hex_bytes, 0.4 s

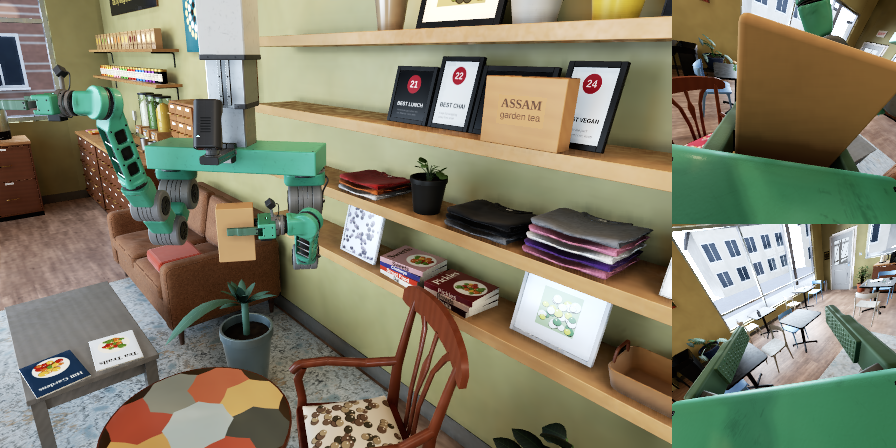R -832 121 1255, -100 0 9, 9 0 100, 104. L -324 500 1348, -98 0 -18, -18 0 98, 64. Base. Camera 1845, 0 34 94, 100 0 0

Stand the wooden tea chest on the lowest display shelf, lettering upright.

8008008008008008000008008008008008008006D079C82EACF
